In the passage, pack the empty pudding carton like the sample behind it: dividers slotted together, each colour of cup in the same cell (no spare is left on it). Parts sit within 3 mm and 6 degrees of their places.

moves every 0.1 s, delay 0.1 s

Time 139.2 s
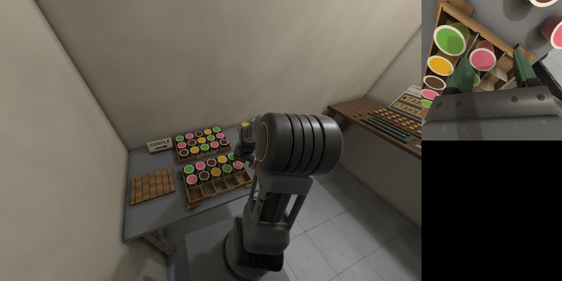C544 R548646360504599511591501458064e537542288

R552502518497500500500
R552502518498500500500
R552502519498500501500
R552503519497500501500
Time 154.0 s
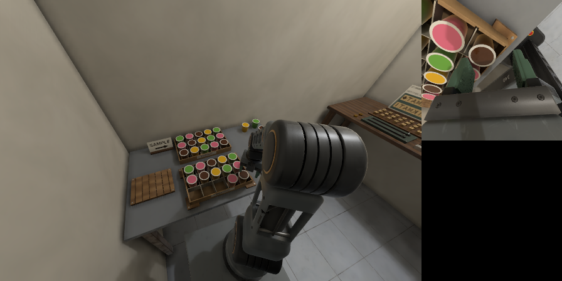C544 R553646345499600500591501458064e537541280

R551503515
R552503516
R552503517
R551503516
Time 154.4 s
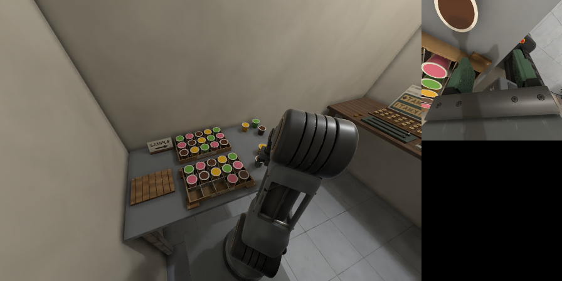C544 R577647352499600500591501458064e547544292

R552503516
R552503516
R551503516
R548503515
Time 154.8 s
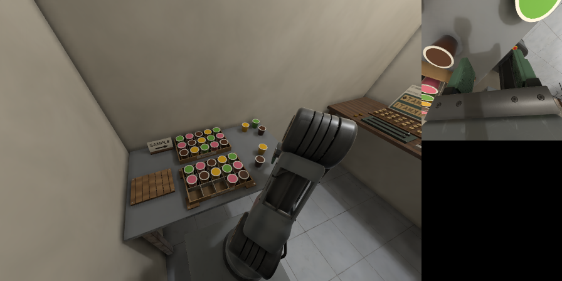C544 R598648359499600500591501458064e558550301

R544503514
R535502511
R523502507
R511501503
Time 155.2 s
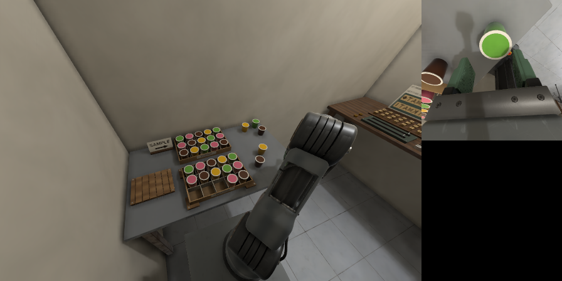C544 R613649363499600500591501458064e566556306

hold
hold
hold
R500508501500500499497
R500516501500500500496
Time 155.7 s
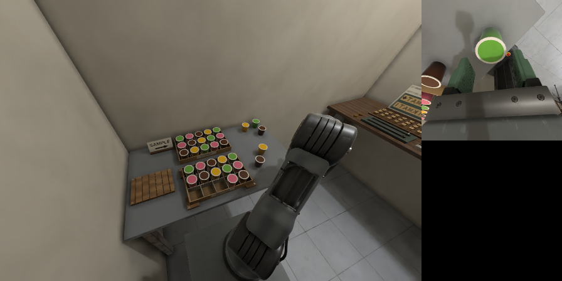C544 R614649363500600500591501458064e567557307

R500519500500500500500
R500515500
R500509499
hold
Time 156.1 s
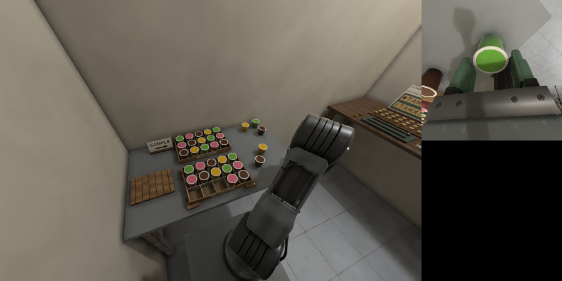C544 R614656363500600500591500458060e568559309

hold
R500500500500500500497
R500500500500500500496
R500500500500500500497
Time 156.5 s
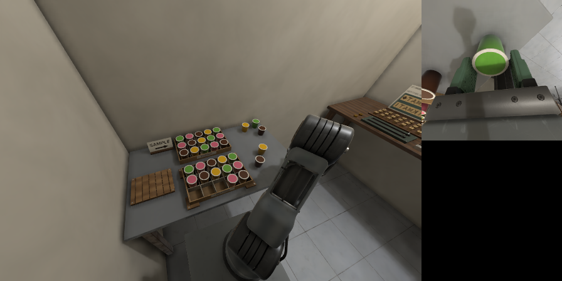C544 R614656363500600500591500458056e568559309

hold
R500500500500500500497
hold
R500500500500500500497
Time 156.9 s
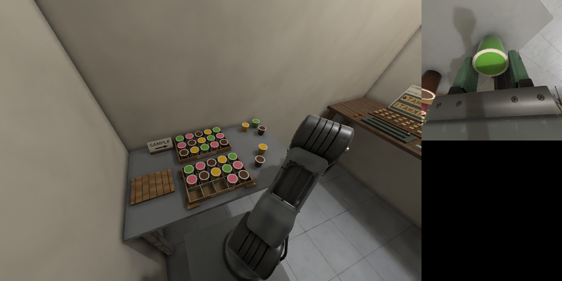C544 R614656363500600500591500458051e568559309

hold
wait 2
R500489500
R499476500
R495462499
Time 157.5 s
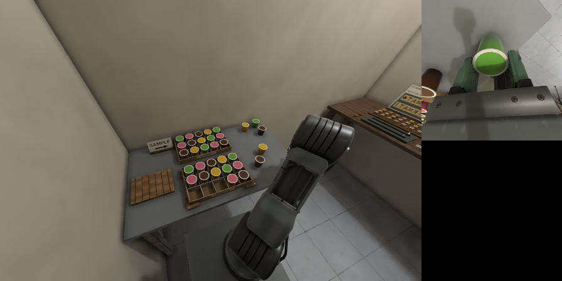C544 R614653363500600500591500458050e568559308

R488457497
R474463492
R459476487
R450489484
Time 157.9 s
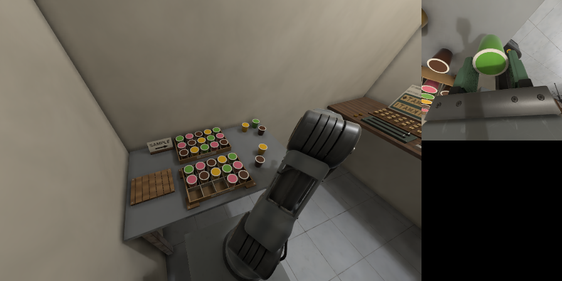C544 R604637360500600501591500458050e557549299

R448497483
R447501483
R446501483
R445501483
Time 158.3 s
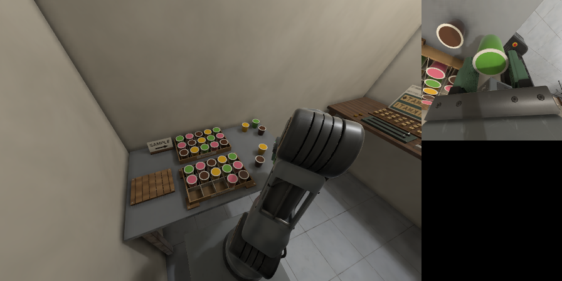C544 R582636353500600500591500458050e546543289

R446501483
R446501483
R447501483
R447501483
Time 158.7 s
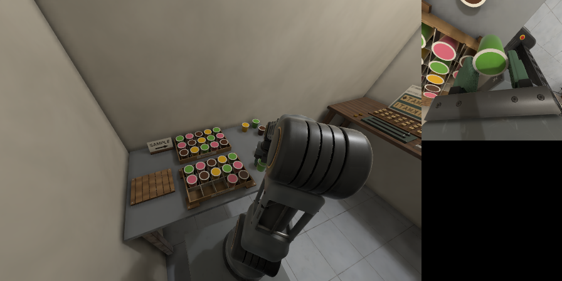C544 R560636346500600500591500458050e538540278

R447501483
R447501484
R447501484
R447501484
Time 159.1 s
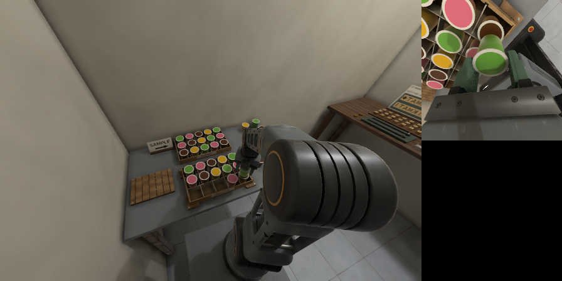C544 R538637339501600500591500458050e535540268

R447502483
R452508485
R460515488
R475520493
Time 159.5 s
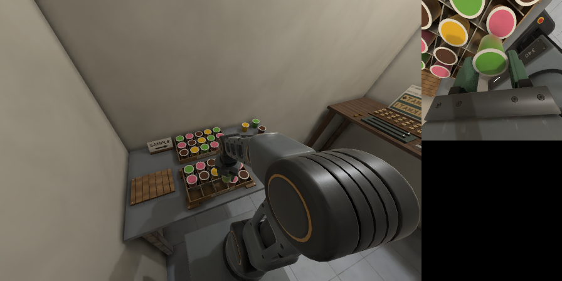C544 R519639334501600500591500458050e536540265

R489519497
R497512500
hold
R500500500
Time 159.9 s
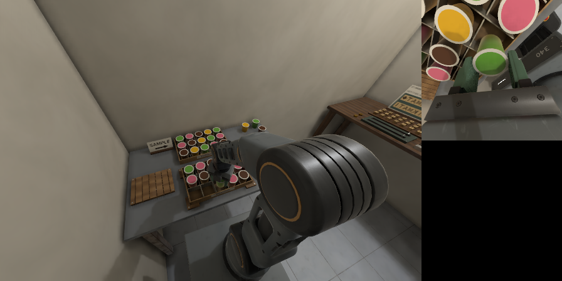C544 R515645332500600500591500458050e534540271

hold
R500501500
R500508500
R500515500
R500520500
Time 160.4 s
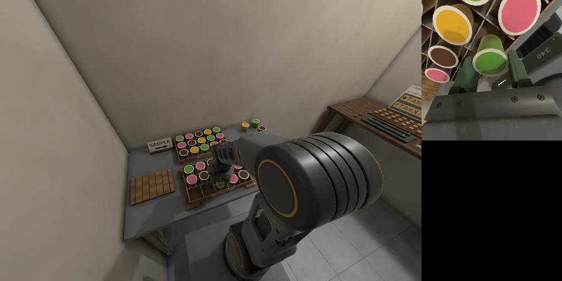C544 R515648332500600500591500458050e534540273

R500519500
R500515500
R500510500500500500510
hold
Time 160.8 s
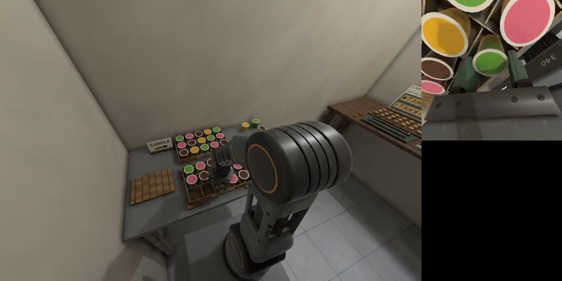C544 R515655332500600500591500458050e532541279

hold
R500500500
hold
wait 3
R500490500500500500504
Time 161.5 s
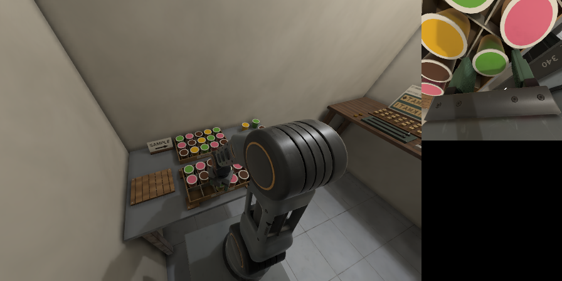C544 R515655332500600500591500458060e532541280

R502479502
R511475510
R522478519
R532487529
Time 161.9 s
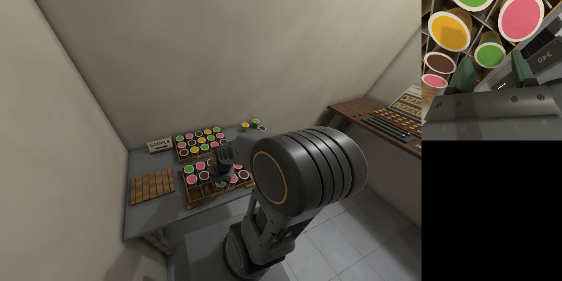C544 R518647335500600500591500458062e534540274

R538497533
R540503536
R541503536
R541502536
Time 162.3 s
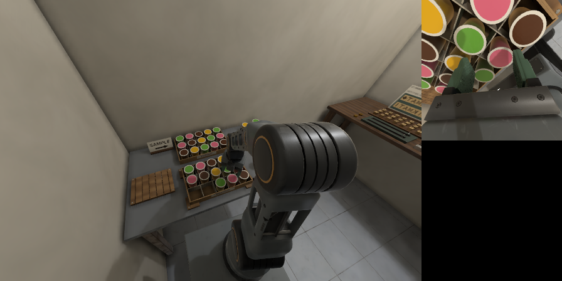C544 R531646347499600500591500458064e534541281

R540503536
R540503536
R541503537
R541503536
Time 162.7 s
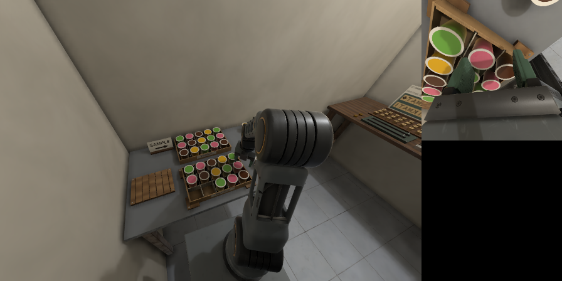C544 R550647363499600500591500458064e540546298

R541503536
R541503537
R540503537
R538503534
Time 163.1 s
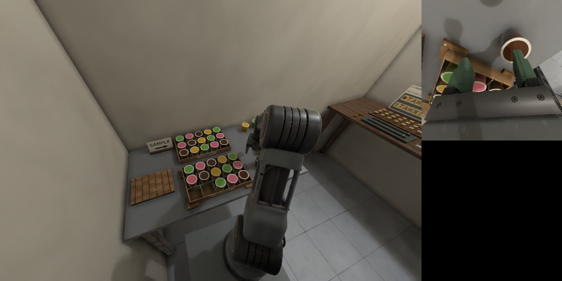C544 R567647378499600500591500458064e548553311

R534503530
R526503524
R518502517
R509501509
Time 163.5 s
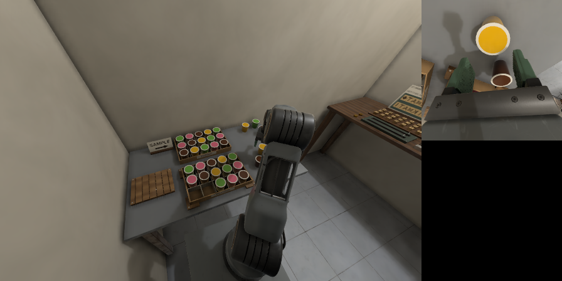C544 R579648389499600500591500458064e553559318

R503500503
hold
hold
R500508500500500500497
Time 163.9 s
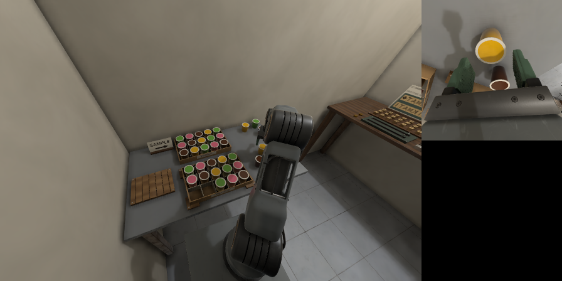C544 R582649391500600500591500458064e554561319

R500516500500500500496
R500520500
R500516500
R500509500
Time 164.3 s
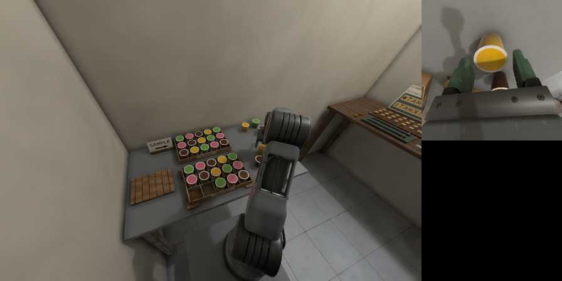C544 R582655391500600500591500458064e555564322

R500503500
hold
R500500500500500500497
hold
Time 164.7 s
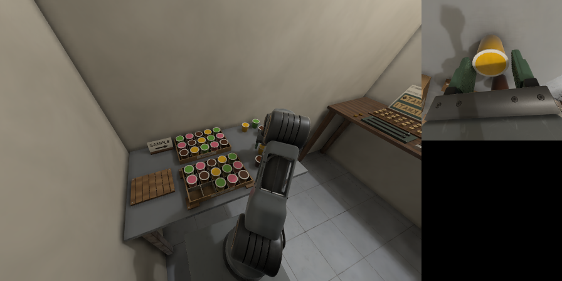C544 R582656391500600500591500458058e555564322

R500500500500500500497
hold
R500500500500500500497
hold
